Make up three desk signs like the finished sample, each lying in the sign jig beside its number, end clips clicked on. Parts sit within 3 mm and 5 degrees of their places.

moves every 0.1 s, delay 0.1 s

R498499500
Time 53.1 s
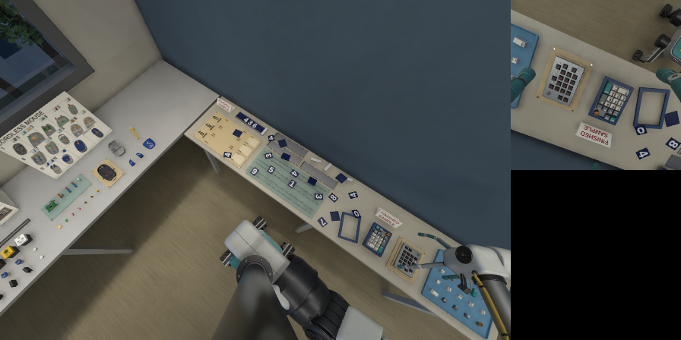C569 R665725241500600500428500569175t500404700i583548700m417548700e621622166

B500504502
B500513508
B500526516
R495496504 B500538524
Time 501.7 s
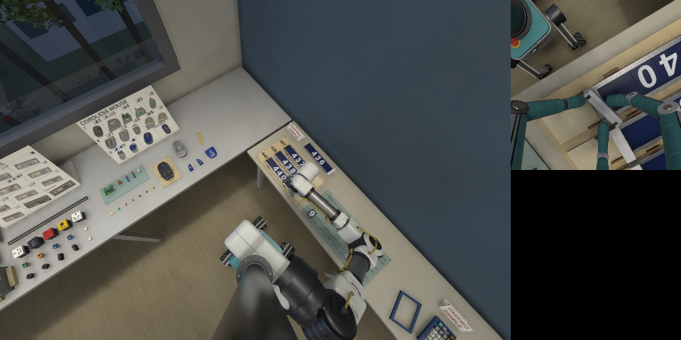C569 R553782331496600505540497592035t500477699i520511700m483520699e605714250

Rm497494501
R498502499t500504500i495498500m496496501
hold
Rt500504500i496498500m497500501
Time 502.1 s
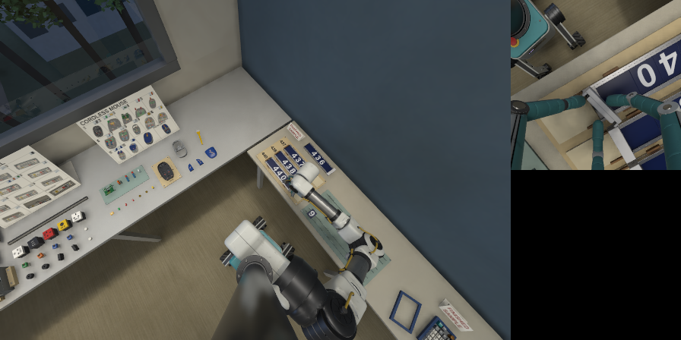C569 R553782331496600506540496592031t500478699i519511700m482512699e606714250

Rt500503499i495497498m505498499
Rt500511497i486492495m515492496
Rt500518494i478487490m524486491
Rt500511496i484490493m514493495
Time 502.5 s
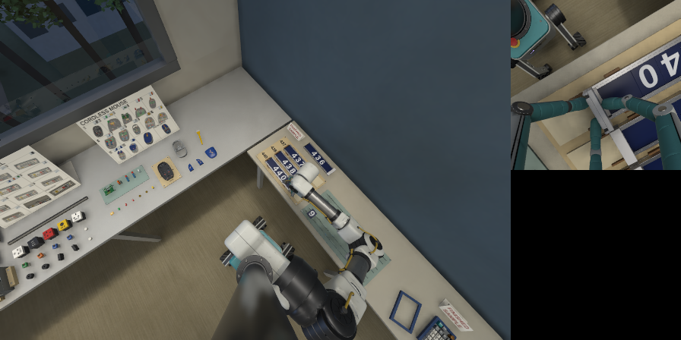C569 R553783331496600505540497592018t500485698i512508698m486508698e606714250

R498499500t500503499i488491496m505504500
Rt500498501i494490497m497513503
R498497500t500496501i497491498m496512503
R498496500t500495502i498494499m495511503
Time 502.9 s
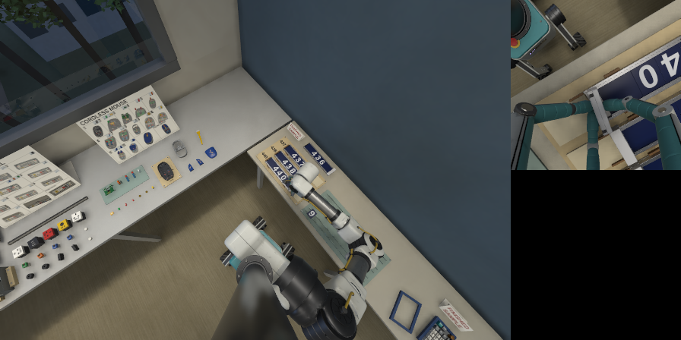C569 R553783331496600505540497592010t500490697i512509699m492500696e605714250

Rt500496501i496498498
Rt500502499i491499497m504497498
Rt500505498i490497497m506494497
Rt500507498i487495496m510493496
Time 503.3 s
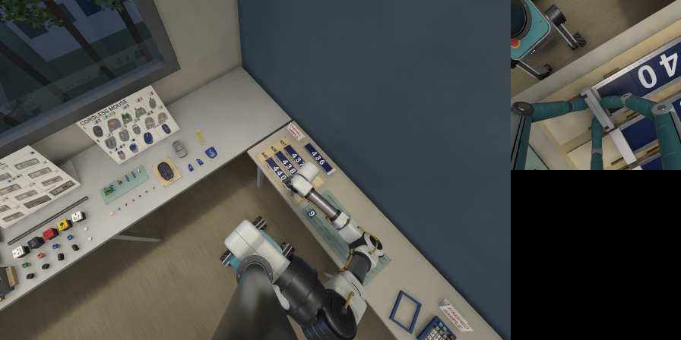C569 R553782331496600505540497592019t500485698i514506698m486509698e606714251

Rt500508497i485491494m512496496
R499499500t500507498i487490494m509500498
R500497500t500506499i489489496m506504500
R501495498t500504499i490490496m505505500
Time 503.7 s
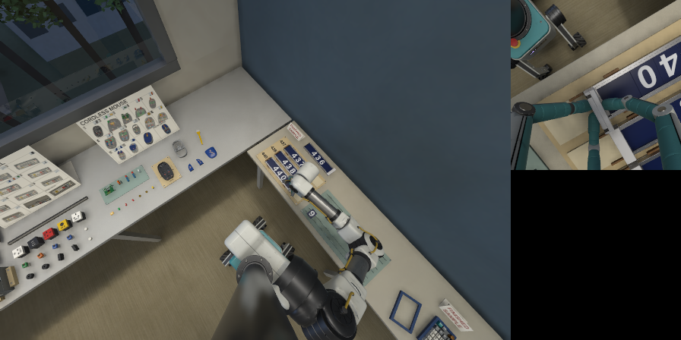C569 R553782331496600505540497592011t500488697i512508698m491502696e606714251

R506493490501498499500t500503500i492490497m504506501
R510493483501497499500t500501500i492496497m501501500
R510495483500497500500t500499501i494497498m498501501
R505497489500498500500t500498500i494498498
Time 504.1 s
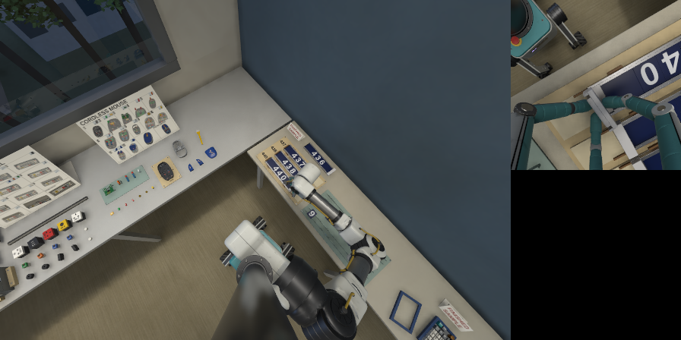C569 R555781329496600506539496592013t500488698i514508699m491505697e608713248

Rt500499500m499503500
Rt500499500i497498499m499504500
Rt500498501i499498500m498504501
R499499500t500499501m500502501
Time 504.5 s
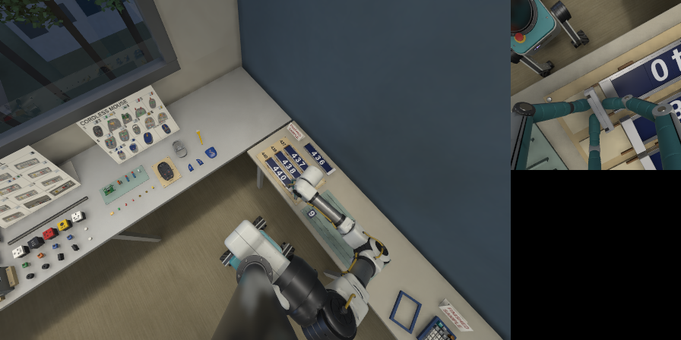C569 R556780326496600506537496593016t500486698i514508699m488506698e609713246

R496499502500500499500t500501500i496498499m503499500
R490500506502501497500t500503499m504497499
R486501509503501495500i496499499m501499499
R486502509503501495500t500501500i497499499
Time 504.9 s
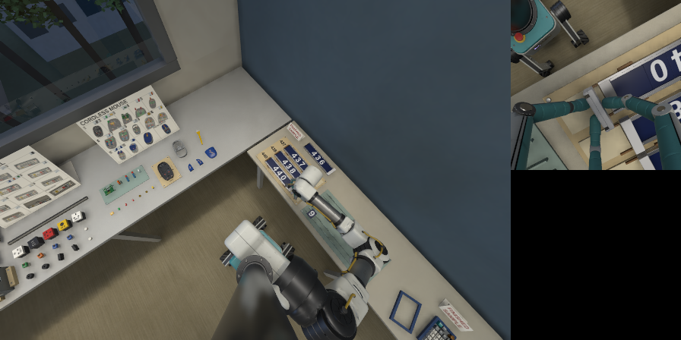C569 R555780327497600506537495593016t500486698i514508700m488506698e608713247

R490503507t500500501m499502501
R494503505t500499501i498499500
R497503503501500499500i499499500
R500502502
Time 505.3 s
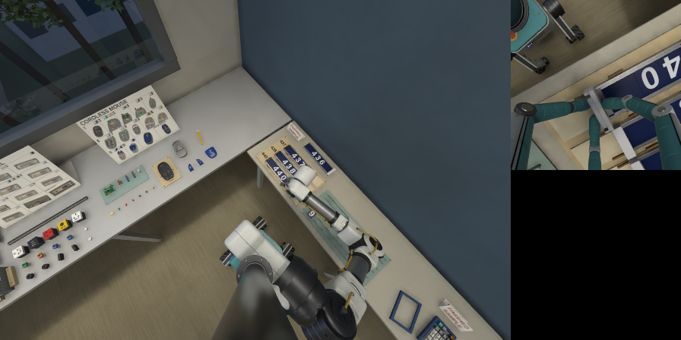C569 R552781330501600509538491592017t500486699i514509700m487506699e605715250

R501501502m500501500
R502500502
R502501502499500501500
R501501502497500504500
